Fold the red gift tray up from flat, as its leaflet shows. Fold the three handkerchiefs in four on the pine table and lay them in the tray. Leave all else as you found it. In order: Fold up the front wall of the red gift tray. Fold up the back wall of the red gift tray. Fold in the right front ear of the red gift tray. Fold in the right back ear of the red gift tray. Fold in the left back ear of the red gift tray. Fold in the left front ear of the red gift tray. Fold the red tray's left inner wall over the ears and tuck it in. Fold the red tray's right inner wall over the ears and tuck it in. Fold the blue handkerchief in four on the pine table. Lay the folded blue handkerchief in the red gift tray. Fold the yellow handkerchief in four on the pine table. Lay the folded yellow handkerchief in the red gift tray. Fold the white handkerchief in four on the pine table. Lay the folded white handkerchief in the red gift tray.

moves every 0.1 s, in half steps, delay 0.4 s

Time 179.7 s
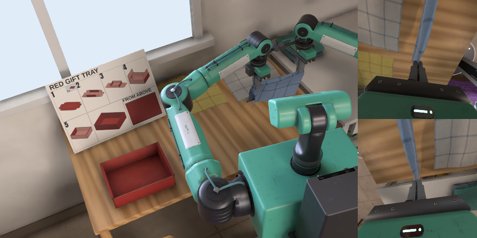C546 R599781579500600500460500591002e674744528 L552781558500600500540500409002e476742507

R508528474e514506491 L508530472
R508528474 L508530472
R510528472500502500500 L510530474
R510528472 L510526474
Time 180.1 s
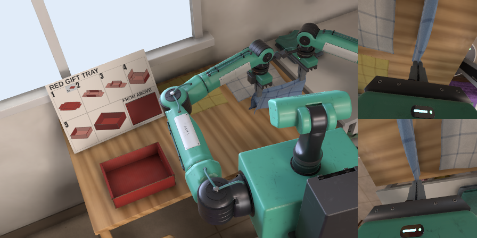C546 R601789575500600500460500591002e678748526 L554789554500600500540500409002e475746507

R512526471 L512526471
R510526472 L509528470
R510526472 L509528470
R510526472 L510526472
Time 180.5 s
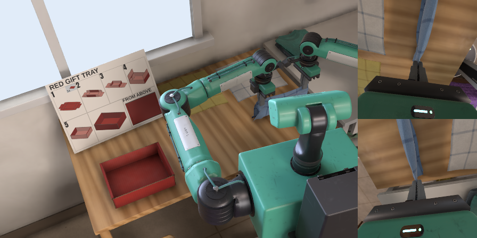C546 R603795569500600500460500592002e683750523 L556796548500600500540500409002e474749507

R512526471 L512526471
R511526469 L513526469499502498500
R511524469 L513526469
R511524469 L511524469
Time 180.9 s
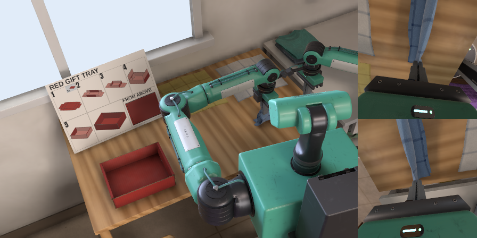C546 R605802563500600500460500592002e687753520 L559802542500600500540500409002e473753507

R511524469 L511522469
R513520469 L511522469
R511516469 L510518472
R508512474 L508512474e507500502
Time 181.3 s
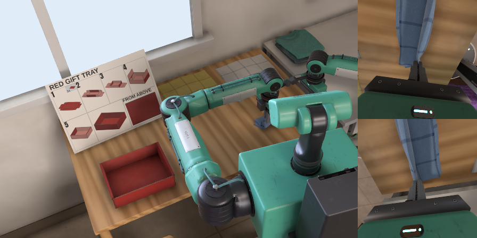C546 R608808557500600500460500592002e691755517 L562808536501600500540500408002e473757507

R507508481 L507508481e507498502
R504504486 L506504486e504506501
R501500491 L501502491
hold
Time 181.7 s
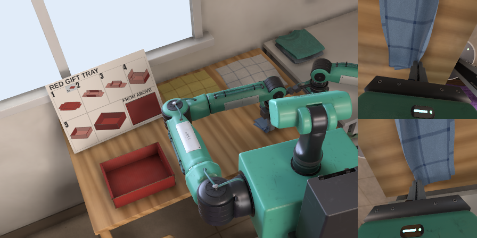C546 R611813551500600500460500592002e695757513 L564813530501600500540500408002e474760507

hold
L499498498
R499498498500500500513 L499498498501500502512
R501498496500498500500 L501498496501498502500
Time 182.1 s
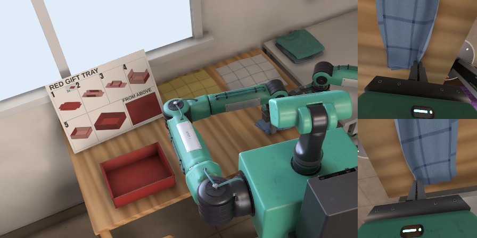C546 R612814549500600500460500592002e697757511 L565814528501600500540500408002e475761507

R502498493500498500524 L502498493501498502522
R501498491 L503498491
R503498489502500499512 L503498489500500500512
R504498486 L504498486
R505496484 L505496484
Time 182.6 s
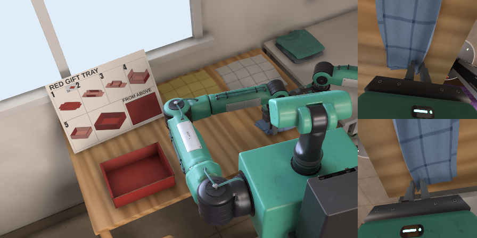C546 R612814548500600500459500591025e697757511 L565814527500600500541500409024e475760507

R504494486 L505494484
R504490486 L504490486
R503482489 L501482491
R500474494 L500474494
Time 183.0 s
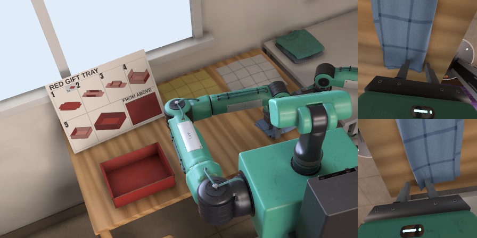C546 R613814546500600501459499591042e698757510 L566814525499600500541500409042e476760508

R499464496 L500464494
R498456494e497480505 L495456491
R492458494499508498500 L482456489500494500500
R484464497498518501500 L467462490500486500500
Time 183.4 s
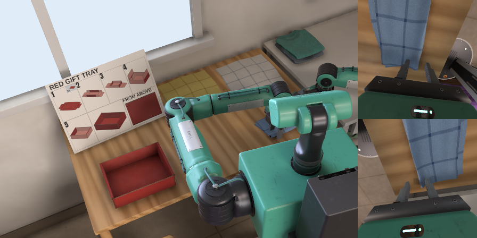C546 R614811544500600501459499591042e700757508 L567811523499600500541500409042e476760508

R481476500498526501500 L462472491500476500500
R484486501500532500500 L462480491500470500500e465488490
R482490502500532500500 L462484493500468500500e465490488
R480492502500532500500 L458486493500468500500e459490484
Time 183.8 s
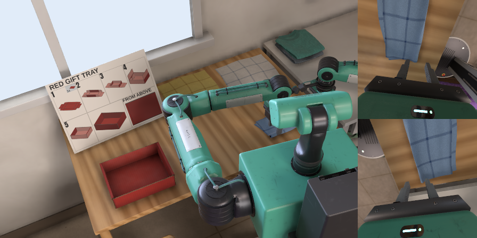C546 R613803543500600501463500593042e699753509 L565802521499600500544500410042e475756508

R480494502499532498500 L453486490500466500500
R477494501500532500503 L451486491500466500500
R477494501502532499500 L451486491500468500500
R477496501502532499500 L451488491500468500503
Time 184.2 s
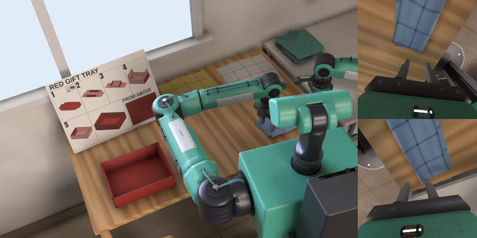C546 R609800544500600500486500599042e697752512 L556798520499600500563500422042e467753505

R477496501500532500500 L451488491498468501500
R477496501500532500500 L451488493498468501500
R477496501500532500500 L458490493500468500500
R477498501500532500500 L460492494500468500500
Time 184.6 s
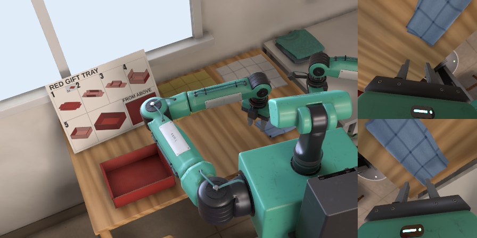C546 R605799545501600500511500599045e693751515 L546796518500600500580500440042e457751500

R479500500500532500500 L462492493500468500500
R479500500500532500500 L464494493500468500500
R479500500500532500500 L465494495500466500500
R477500501500532500500e478494516 L465494495500466500500
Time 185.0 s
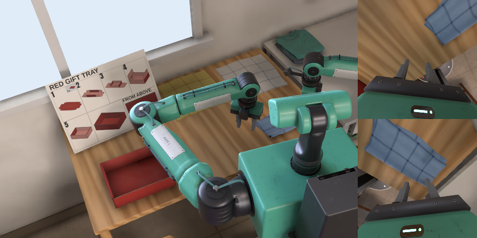C546 R600799545500600500535500594045e689751519 L536794517500600500593500462045e448750495

R477500499500532500500 L464494493500468500500
R477500499500532500500 L464496493500468500500e473490475
R477502499500532500500 L467496494500468500500e473490475
R479502500500532500500 L467494494500468500500e476496476
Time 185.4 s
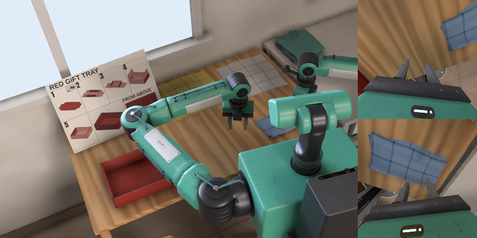C546 R595799546500600500557500582045e685752522 L528793516500600500599500487045e442750490

R479502500500532500500 L465494495500468500500e476504476
R479502500500530500500 L467496494500468500500e476504476
R481500500500526500500 L471496495500472500500e481498479
R483500499500522500500 L475496495500478500500
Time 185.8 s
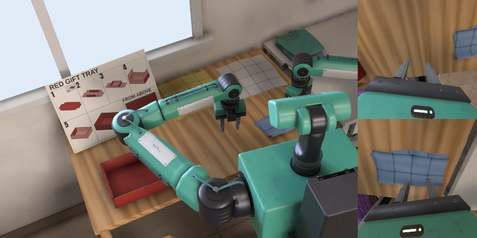C546 R590800546500600500576500565045e681751525 L521792515500600500599500512045e435748485

R489500499500518500500 L482496497500484500500
R491498499500512500500 L489496497500488500500
L495498497
L497498497500498500500
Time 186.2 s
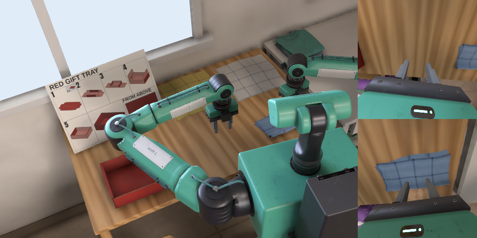C546 R586801547500600499588500548045e677751527 L514791514500600500594500533045e430748479

L499500498
hold
hold
hold
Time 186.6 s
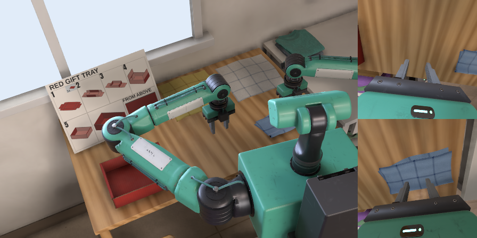C546 R584801547500600499591500541045e675751528 L512791514500600499592500540045e428748477

L501498497
R502500499
hold
L502498499
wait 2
R499506496502502499500
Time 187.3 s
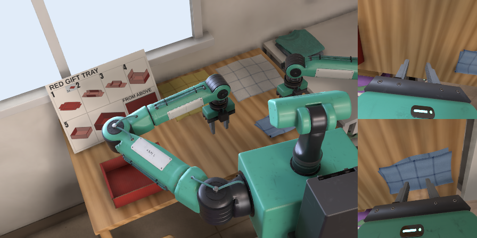C546 R585801547500600499591500541045e675751528 L512791514500600499591500541045e428748477

R499516496
R499526496
R499532496
R498536494
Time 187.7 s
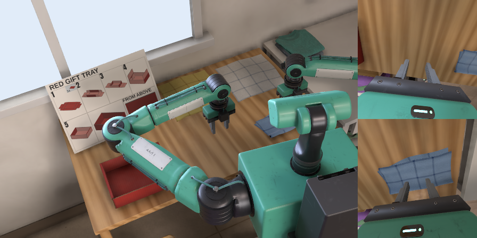C546 R585801547500600499591500541045e675751528 L512791514500600499591500540045e428748477

R500536494
R500530494
R499520496502502499500
R499508496
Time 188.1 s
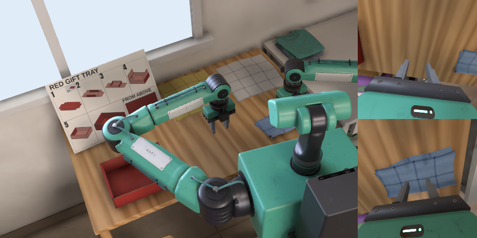C546 R584806546500600500591500540045e675754528 L512791514500600499591500540045e428748477

hold
hold
hold
R500500500
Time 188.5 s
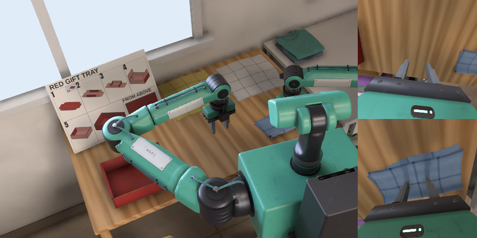C546 R584813546501600500592499540045e675757528 L512791514500600499591500540045e428748477

R500502500
R499504498
R499504498
R501504497
R501506497
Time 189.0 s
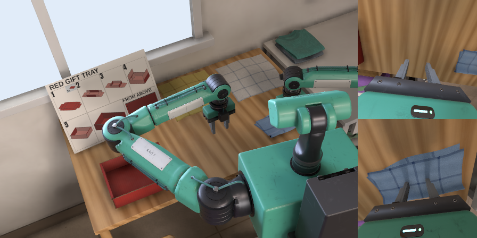C546 R584814546501600500592499540045e675757528 L512791514500600499591500540045e428748477

R499506498
R499504498501500502497
R499504498500500500496
hold
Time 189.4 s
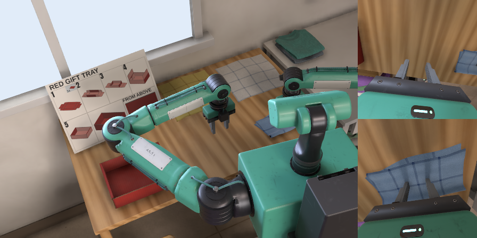C546 R584815546501600500592499540045e675758528 L512791514500600499591500540045e428748477

R499506498
L499498498
R501504497500500500495
hold
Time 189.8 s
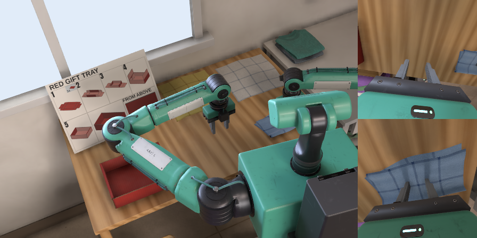C546 R584816546500600501592499540041e675758528 L512791514500600499591500540045e428748477

hold
hold
R500504500500500500493
hold
hold
